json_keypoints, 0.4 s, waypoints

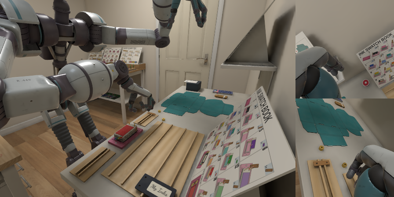R 502 104 76, 0 -3 -100, 71 70 -2, 33, tips 24 21 138, 24 95 140, 8 54 93. L 660 240 496, 0 0 -100, -100 0 0, 119, tips 22 14 152, 30 -130 154, 6 -130 154. Base. Camera 906 -455 412, -51 78 -36, 84 54 -2
{"right": {"points": [501.5, 107.4, 195.5, 482.6, 85.4, 76.0, 520.5, 122.9, 75.0], "thumb": [23.8, 20.8, 138.1], "index": [23.7, 95.2, 140.3], "middle": [8.4, 53.9, 92.6]}, "left": {"points": [659.9, 239.6, 616.0, 590.3, 239.5, 496.1, 729.3, 239.6, 495.9], "thumb": [21.5, 13.6, 151.9], "index": [29.9, -129.7, 153.6], "middle": [5.8, -130.2, 154.5]}, "base": [0.0, 0.0, 0.000]}

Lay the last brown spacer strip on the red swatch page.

{"right": {"points": [499.5, 190.6, 188.6, 490.3, 164.9, 68.8, 507.0, 215.6, 68.5], "thumb": [23.0, 20.7, 138.4], "index": [23.7, 95.1, 140.3], "middle": [8.4, 54.2, 92.1]}, "left": {"points": [660.0, 239.8, 615.7, 590.3, 239.6, 495.8, 729.3, 239.6, 495.6]}, "base": [0.1, 0.1, 0.000]}
